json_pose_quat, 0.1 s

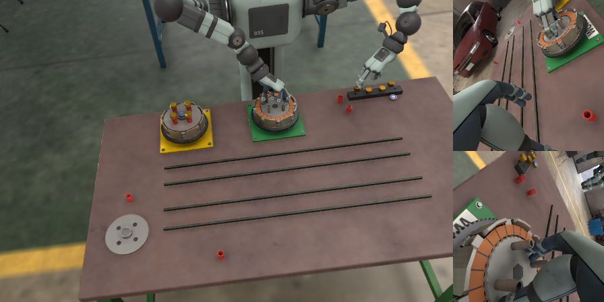R 388 -22 86, 23 -9 -97, 29 96 -2, 63, tips 11 2 106, 19 81 107, 5 74 105, -8 34 54. L 425 288 169, 0 -1 -100, -48 88 -1, 75, tips 13 5 104, 20 -83 105, 5 -83 105, -8 -34 55. Base. Camera 1364 -195 1052, -63 -1 -78, 9 99 -9
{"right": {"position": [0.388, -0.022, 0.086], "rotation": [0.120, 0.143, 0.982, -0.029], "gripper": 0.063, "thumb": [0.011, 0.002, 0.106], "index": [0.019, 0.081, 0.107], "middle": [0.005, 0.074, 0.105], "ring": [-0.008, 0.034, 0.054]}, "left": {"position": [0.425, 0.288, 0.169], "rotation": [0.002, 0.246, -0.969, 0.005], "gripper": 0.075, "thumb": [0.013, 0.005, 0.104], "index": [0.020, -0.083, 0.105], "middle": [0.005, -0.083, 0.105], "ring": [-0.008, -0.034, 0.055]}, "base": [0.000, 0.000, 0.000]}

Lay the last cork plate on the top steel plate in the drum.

{"right": {"position": [0.388, -0.023, 0.084], "rotation": [0.119, 0.143, 0.982, -0.033], "gripper": 0.033, "thumb": [0.013, 0.023, 0.105], "index": [0.019, 0.072, 0.108], "middle": [0.005, 0.066, 0.104], "ring": [-0.008, 0.034, 0.052]}, "left": {"position": [0.425, 0.287, 0.169]}, "base": [0.000, 0.000, -0.001]}
